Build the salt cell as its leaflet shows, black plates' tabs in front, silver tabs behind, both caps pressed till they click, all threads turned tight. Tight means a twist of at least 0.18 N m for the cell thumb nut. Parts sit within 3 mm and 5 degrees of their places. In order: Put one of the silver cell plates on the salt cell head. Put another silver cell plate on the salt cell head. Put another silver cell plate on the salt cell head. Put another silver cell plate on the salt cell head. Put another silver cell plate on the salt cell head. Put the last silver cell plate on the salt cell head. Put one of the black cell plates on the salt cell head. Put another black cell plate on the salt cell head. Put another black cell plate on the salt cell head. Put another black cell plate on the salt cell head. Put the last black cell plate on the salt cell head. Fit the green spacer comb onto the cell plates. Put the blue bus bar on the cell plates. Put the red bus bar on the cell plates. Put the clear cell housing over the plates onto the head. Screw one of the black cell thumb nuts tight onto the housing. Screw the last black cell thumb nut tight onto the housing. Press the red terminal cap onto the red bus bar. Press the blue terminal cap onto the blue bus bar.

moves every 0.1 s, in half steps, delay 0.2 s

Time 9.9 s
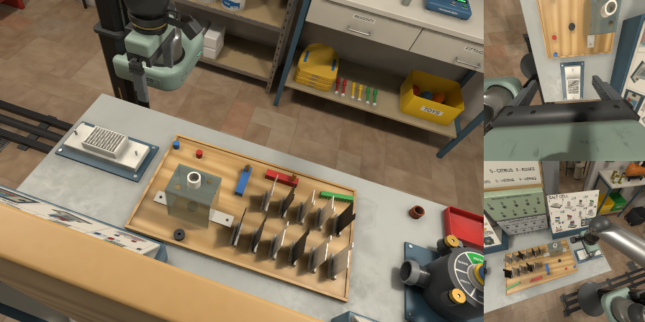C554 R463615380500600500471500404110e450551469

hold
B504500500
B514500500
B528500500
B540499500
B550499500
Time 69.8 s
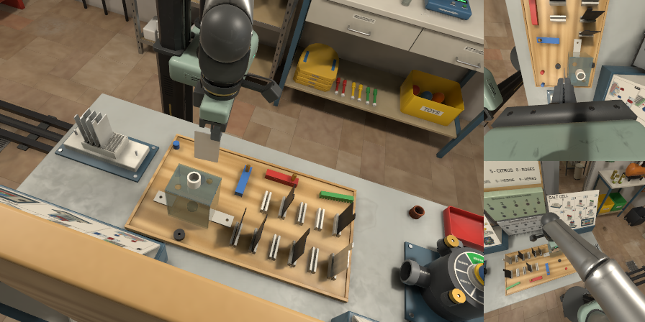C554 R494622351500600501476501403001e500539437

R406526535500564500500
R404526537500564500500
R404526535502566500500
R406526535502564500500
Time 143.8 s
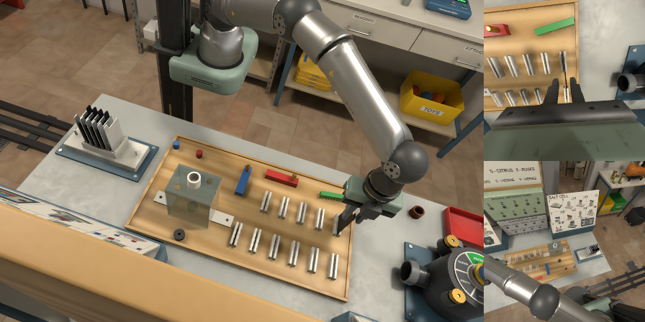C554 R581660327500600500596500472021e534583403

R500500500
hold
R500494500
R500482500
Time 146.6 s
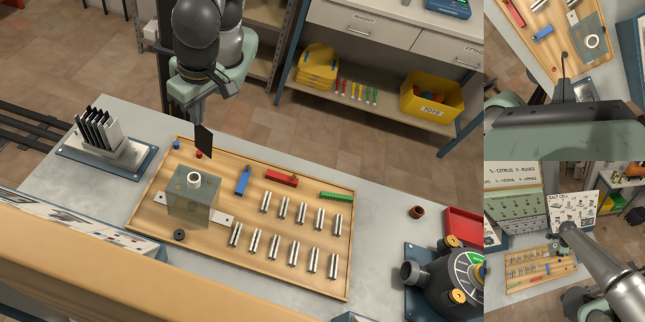C554 R483626365501600501430502428001e499536446

R402480537502558500500
R400480536500560500500
R400480536500560500500
R402482537500558500500
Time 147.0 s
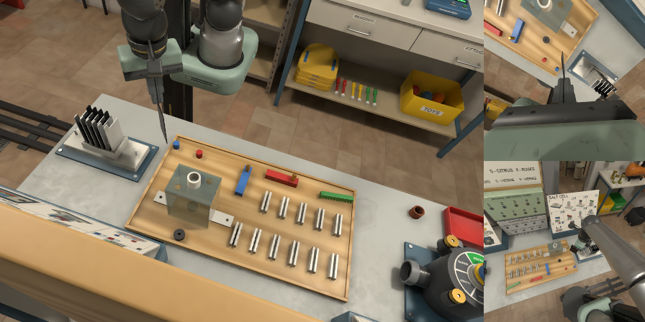C554 R461621373502600501406502467001e495534451

R406488535500556500500
R410494534502554500500
R428504526502544500500
R453518518500528500500
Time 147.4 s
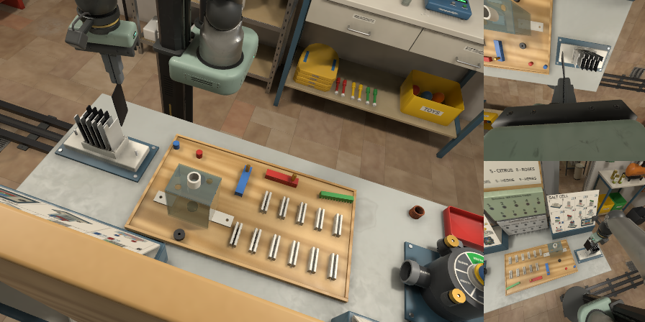C554 R439618382503600500401503512001e491534451

R476520511500514502500
R492514503
R500506500500500500500
R500502500
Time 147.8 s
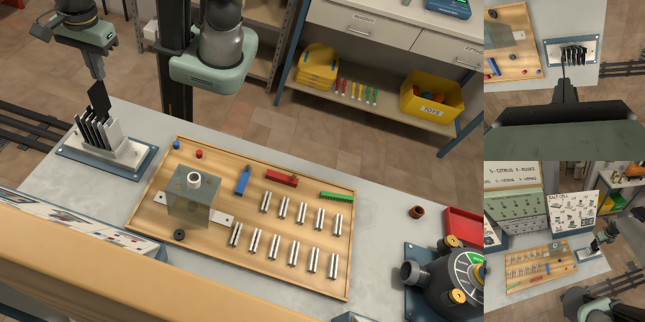C554 R430621385502600500405502530001e489536448

hold
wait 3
R500506500
R500514500
R502522500
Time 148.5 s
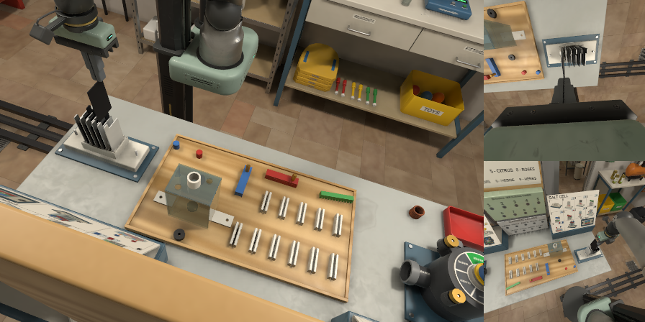C554 R430622385503600500405503530001e488536447

R502528500498500500500
R502540500
R502548500
R502552498
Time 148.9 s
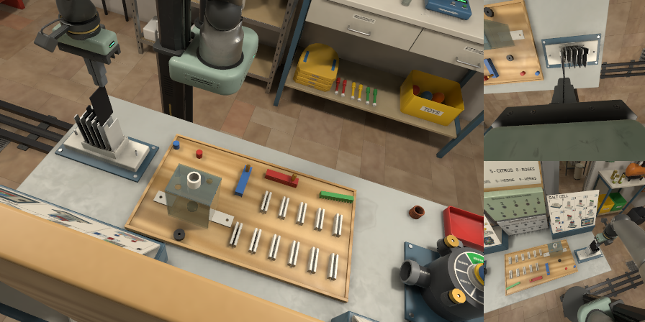C554 R430626385503600499405503530001e488536446

R502552498
R502552500
R500550500
R500538500
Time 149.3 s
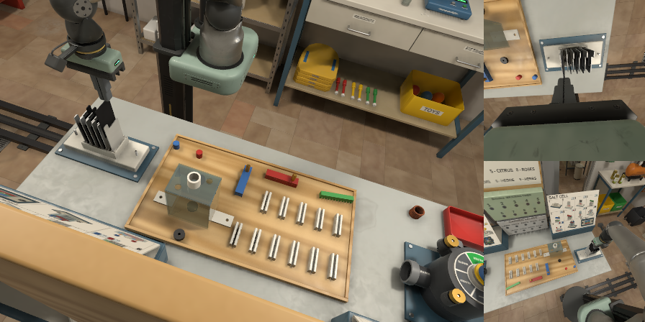C554 R431638385503600499405503530001e487538441

R502526500
R502512500
hold
hold
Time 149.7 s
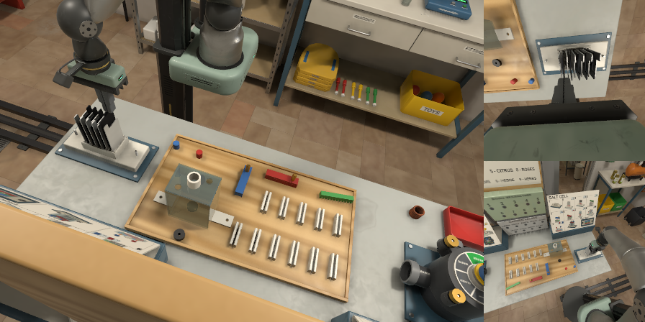C554 R431646385503600499405503530001e486540437

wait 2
R500502500
R498506500502502500500
R498508500
R500510498
R500510500
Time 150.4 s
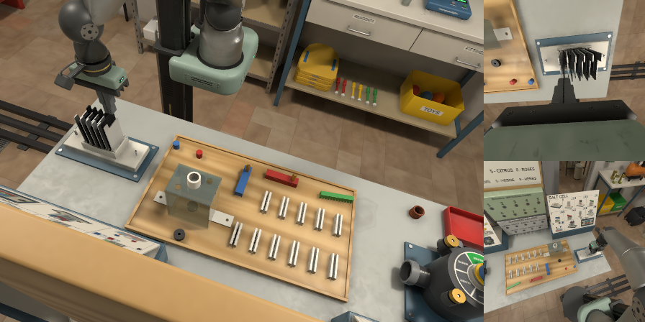C554 R431648385503600499405503531001e486541436

R500510500
R500510500
R500510500
R500510500
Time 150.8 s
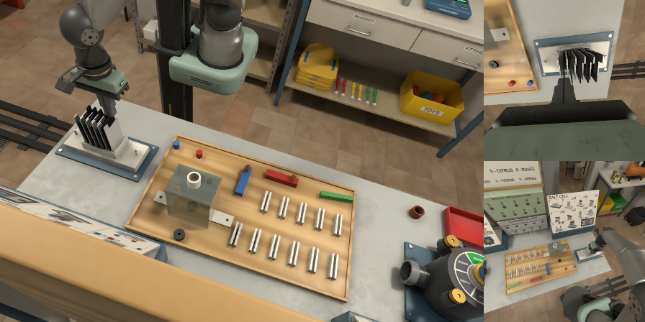C554 R431650385503600500405503531001e486541435

R500510500
R500510500
R500510500
R500506500
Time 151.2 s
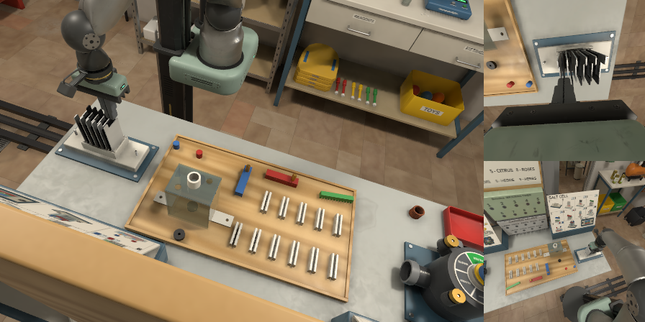C554 R431652385503600500405503531001e485542434

hold
hold
R500500500500500500510
R500500500500500500507
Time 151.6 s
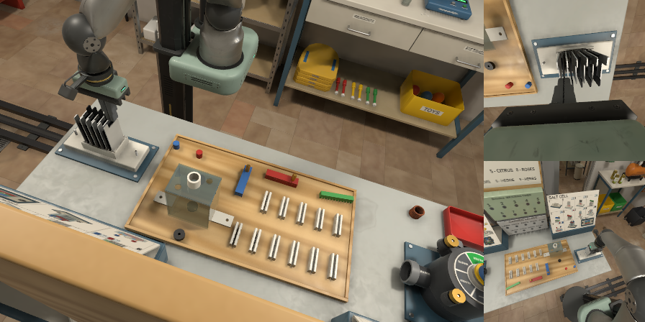C554 R431654385503600500405503531001e485542433

hold
hold
R500496500
R498486502
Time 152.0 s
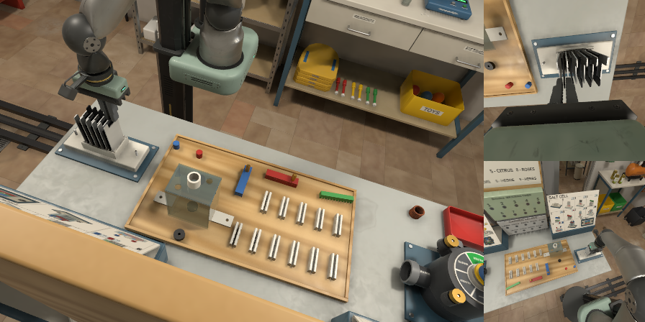C554 R431654385503600500405503531005e485542433

R498470502
R500454500
R500454500
R500466500
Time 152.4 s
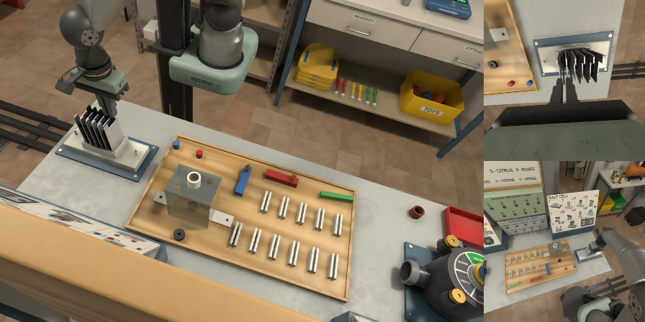C554 R430649385503600500405503531005e486541435

R500480500
hold
hold
hold
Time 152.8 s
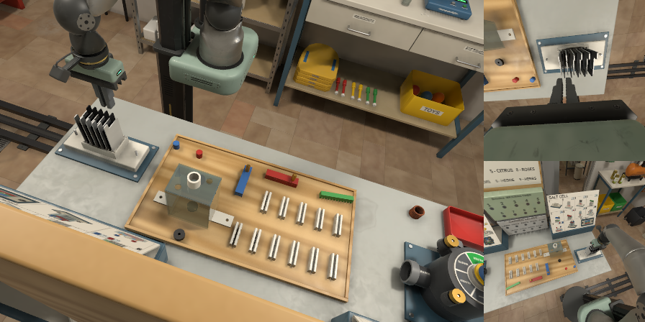C554 R431642385503600500405503531005e487539439

hold
R512502498500500500540
R529504494500498500540
R556508488500498500540
R579512483500498500540
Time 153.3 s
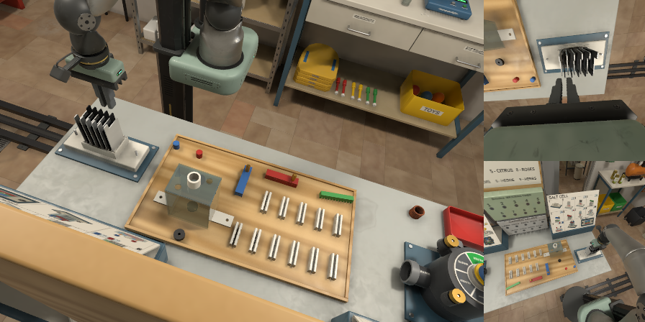C554 R432642385503600500405503531023e487539439

R596514481500496500540
R604514480500496500524
R606516479500496500500
R606516479500496500500
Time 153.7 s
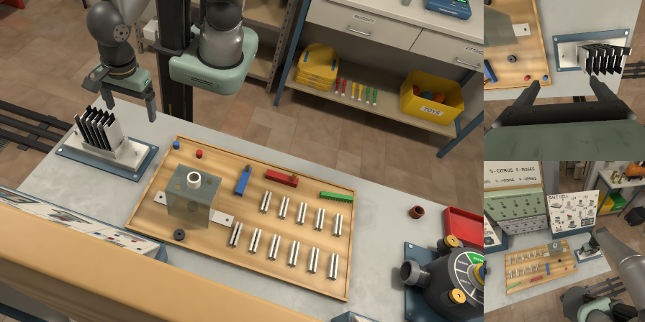C554 R448645381503600500404503529103e493537442

R606516479500496500500
R606514479500496500500
R606516479500496500500
R606516479500496500500
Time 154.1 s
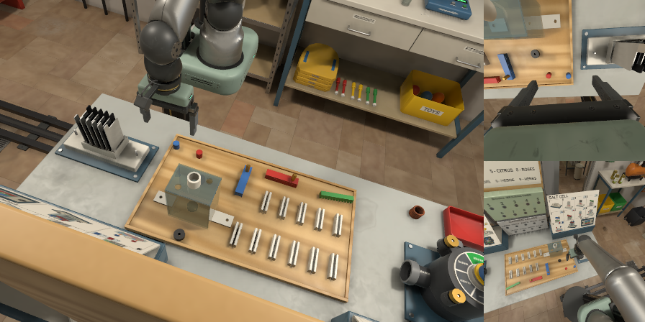C554 R471648377502600500403502526110e500537444

R606516479500496500500
R604514478500496500500
R604516480500496500500
R606516479500496500500
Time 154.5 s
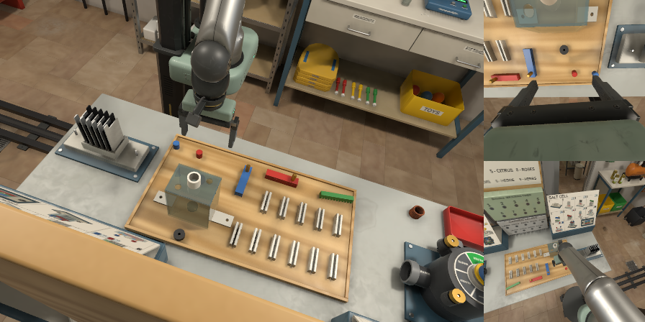C554 R495652372501600500403501523110e508538442

R606516479500496500500
R606516479500496500500
R606516479498496500500
R606516479498496498500
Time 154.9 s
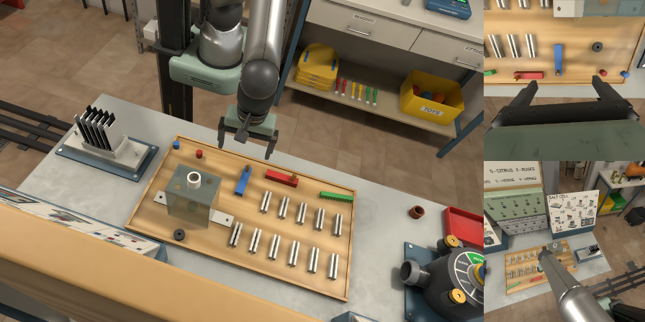C554 R519655367501600501402501520110e517541438

R604514478500496498500
R604514478500496500500
R606516481500496500500
R606516481500496500500
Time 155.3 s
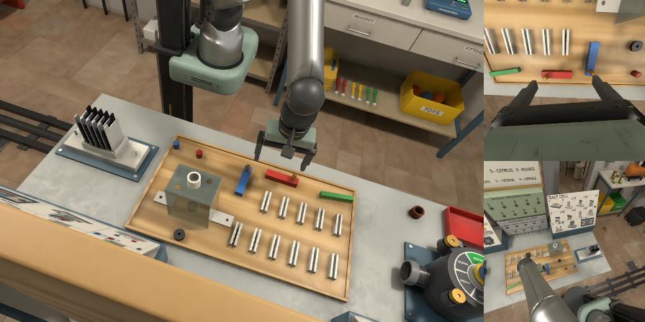C554 R542659362501600500402501517110e528547434

R604516478500496500500
R602518478498496500500
R596524481498496500500
R585528484
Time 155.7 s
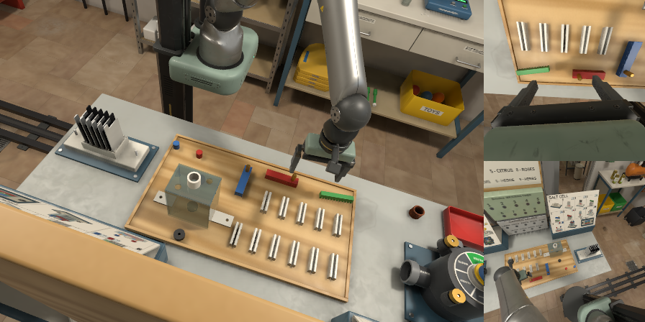C554 R566662357500600501401500514110e540556430

R558532488500498500500
R531532494
R512522498
R504510499
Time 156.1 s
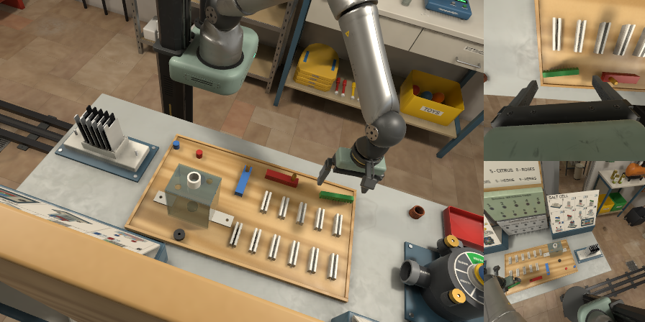C554 R584668354499600501401499512110e549567425

hold
R498500500
R498500500
hold
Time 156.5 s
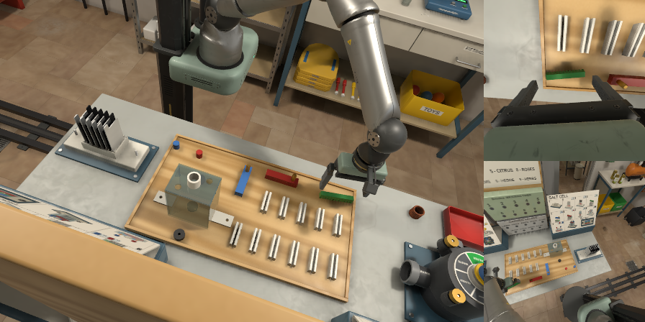C554 R585671353500600500401500512110e551569424

hold
R498508500
R498516502
R498526502
R498530502
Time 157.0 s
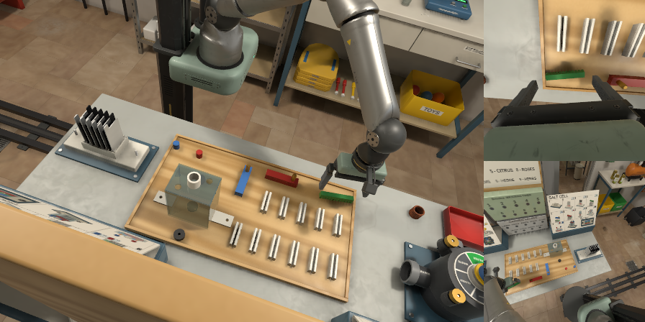C554 R585672353500600500401500512110e551569424

R500532500
R500532500
R500526500
R500520500
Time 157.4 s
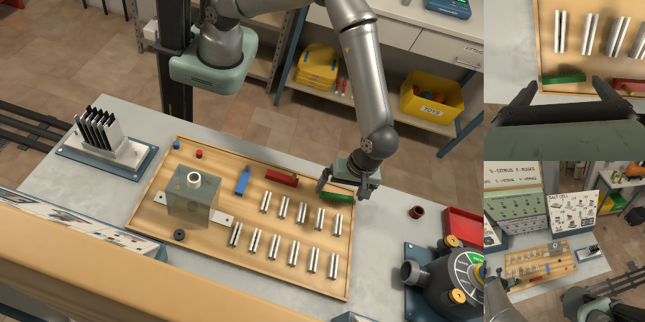C554 R585678354500600500401500512110e552572423

hold
R500502500
hold
hold
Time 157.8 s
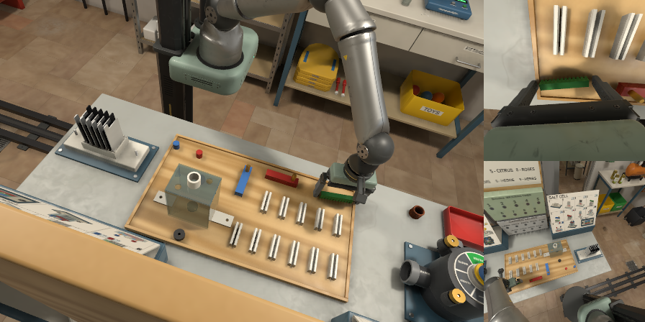C554 R585682354500600500401500512110e552574421

R500500500500500500460
R500500500500500500460
R500500500500500500460
R500500500500500500490
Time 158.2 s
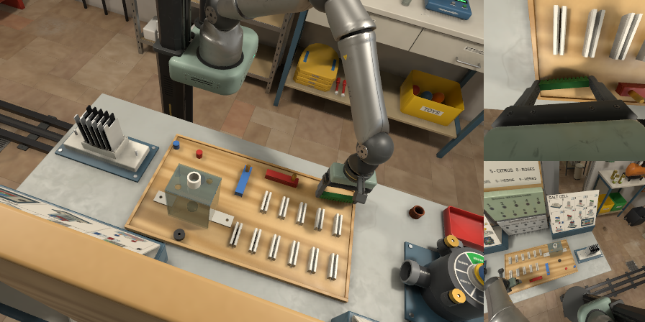C554 R585682354500600500401500512093e552574421

R500494500500500500490
R500482500500500500490
R488464502
R467446505
R442440510500502500500
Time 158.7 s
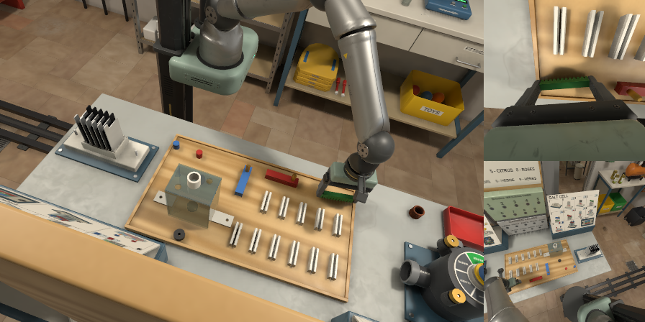C554 R585681354500600500401500512093e552573422

R421448513500504500500
R407458515
R401466516502502500500
R400472518502504500500
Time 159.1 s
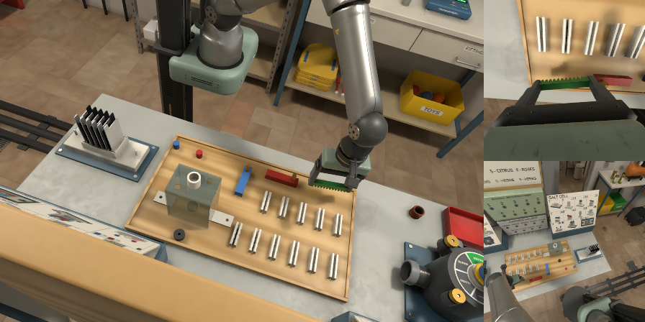C554 R573669356500600500401500513093e544562427

R400478518
R399480516500504502500
R399480516500504502500
R398480518500504500500
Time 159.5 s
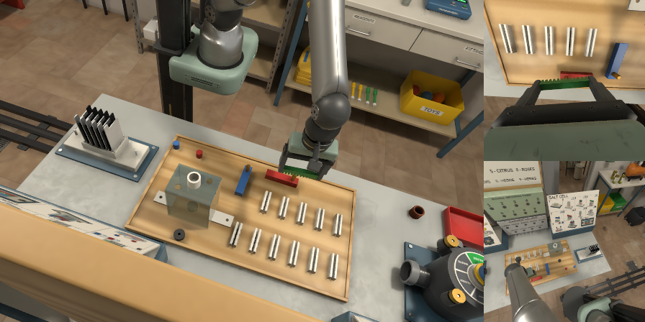C554 R551663360501600500401501515093e533551431

R397482518
R398482518502504500500
R398482518
R399482516500504502500
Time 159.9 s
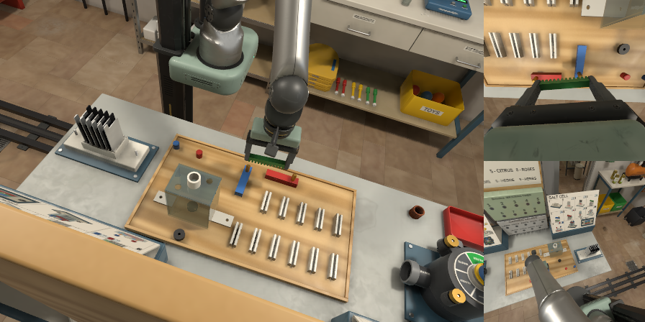C554 R528658364501600500402501518093e522544435

R399482516
R398482518500504500500
R398482518
R398482518502504502500
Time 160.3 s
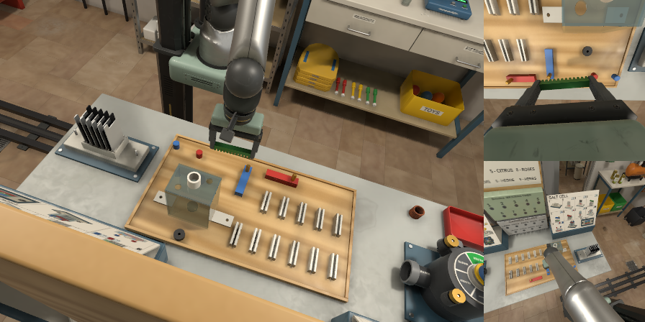C554 R505654367500600500402500521093e512540439

R398482518
R399480516500504500500
R397482516
R399482516500504502500
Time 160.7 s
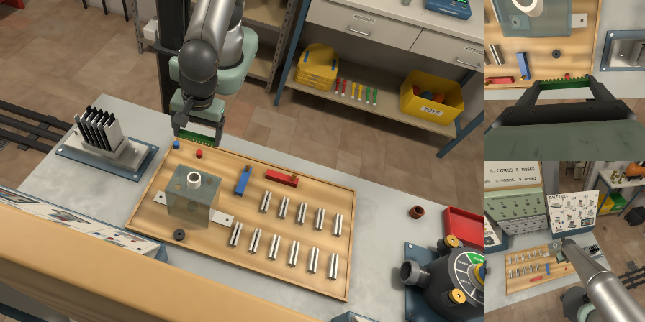C554 R483650372500600500403500523093e504538441

R398482518500504502500
R400482518500504500500
R401484516
R405488515500502500500
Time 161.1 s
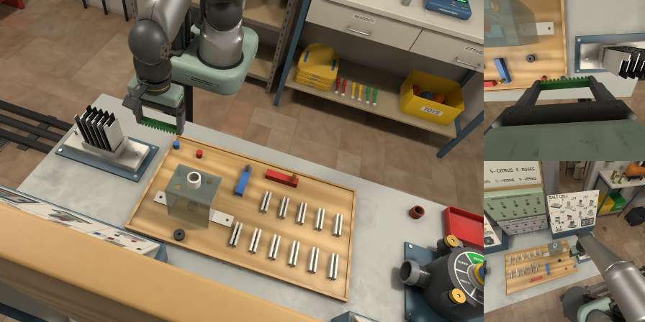C554 R460646376500600500403500526093e497538441

R407490515500504502500
R411492516
R417498515500502500500
R432506513500502500500
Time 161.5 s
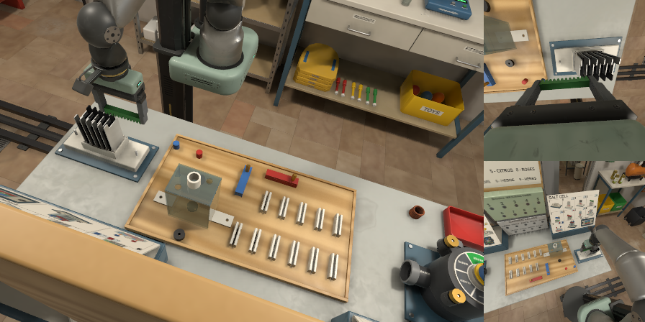C554 R438643379500600500404500528093e490539438

R454514508
R475514505500502502500
R490510501
R498506500
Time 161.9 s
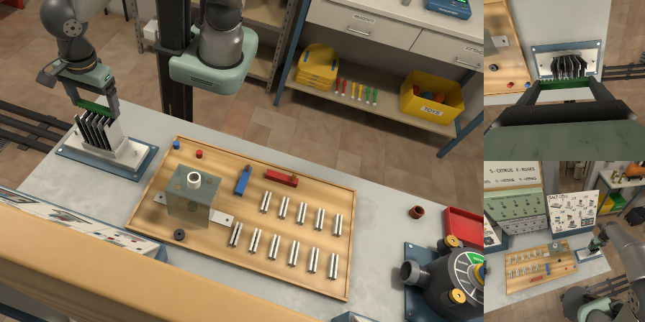C554 R424644382500600500404500530093e484542434

hold
R502500500
hold
hold
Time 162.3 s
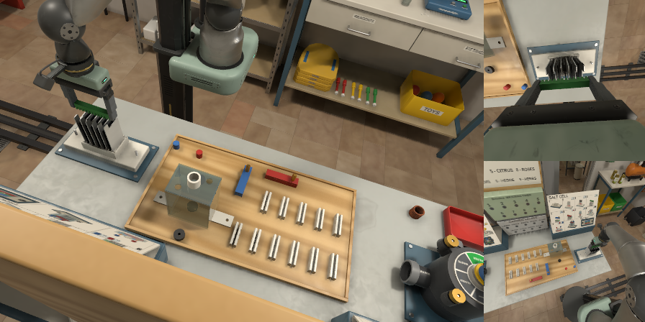C554 R422646382500600500405500530093e483543433

hold
R500502500
R500506500
R500508500
R498510500
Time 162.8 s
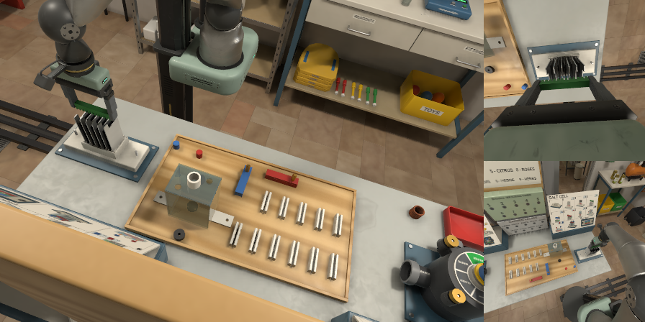C554 R422646382500600500405500530093e483543433

R498510502
R500510502
R500510502
R498510500
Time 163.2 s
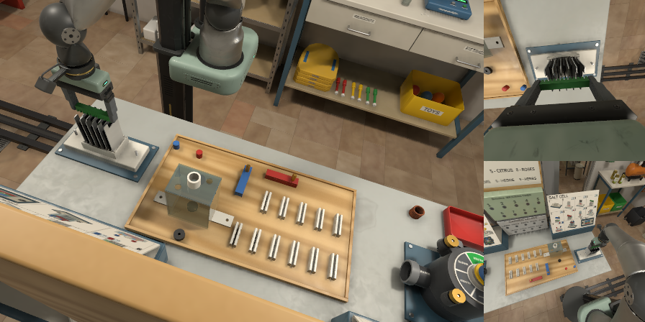C554 R422648382500600500405500530093e483544432

R498510500
R498510502
R498510502
R500510500500500498500
